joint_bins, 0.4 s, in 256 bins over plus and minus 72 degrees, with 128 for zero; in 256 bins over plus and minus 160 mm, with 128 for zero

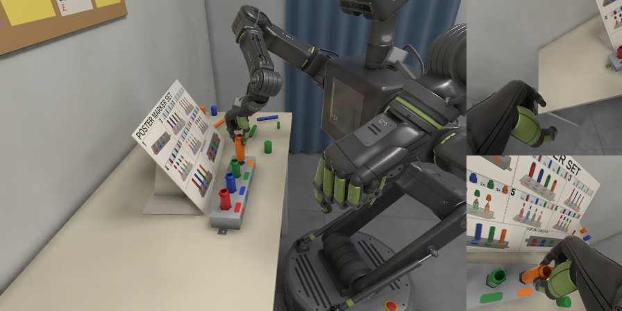R joints 126 18 -112 118 96 -97 145, 395 -96 131, 0 1 -100, 60 -80 0, 13, tips 16 26 124, 15 62 126, 6 45 63, -10 43 56, -22 42 51. L joints 104 88 -53 108 97 -103 17, 343 434 301, 0 -1 -100, -100 9 0, 26, tips 16 -18 124, 15 -76 125, 6 -44 74, -10 -40 66, -22 -39 60. Torso joints 279. Base. Camera 544 728 599, -13 -84 -53, -98 20 -8

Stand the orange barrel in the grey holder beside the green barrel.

127 129 127 129 127 129 127 0 128 128 128 128 128 128 128 128 128 128 128 128 128 128 128 128 128 128 128 128 128 128 70 128 128 128 128 128 128 128 128 128 128 128 128 128 128 128 128 128 128 128
